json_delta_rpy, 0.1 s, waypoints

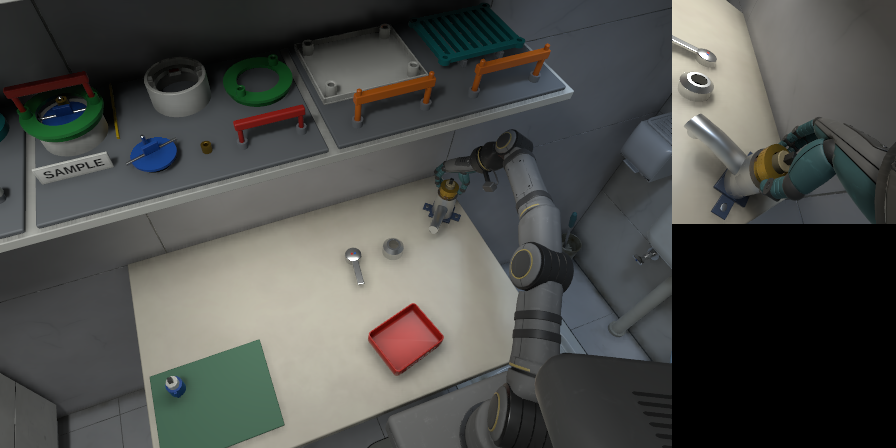R 628 -180 112, 1 0 -100, 77 64 0, 43, tips 12 10 104, 18 66 106, 2 65 106. Base. Camera -10 374 1053, 54 -21 -81, -34 -94 1

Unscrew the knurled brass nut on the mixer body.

{"arm": {"position": {"x": -1.0, "y": -1.1, "z": -0.4}, "rotation": {"roll": -0.1, "pitch": 0.7, "yaw": -11.3}, "grip": 0.60, "thumb": {"thumb_x": 0.2, "thumb_y": -3.3, "thumb_z": 0.0}, "index": {"index_x": 0.0, "index_y": 2.6, "index_z": -0.3}, "middle": {"middle_x": 0.0, "middle_y": 3.7, "middle_z": 0.0}}, "base": {"forward": 0.2, "left": -0.7, "turn_left": 0.0}}
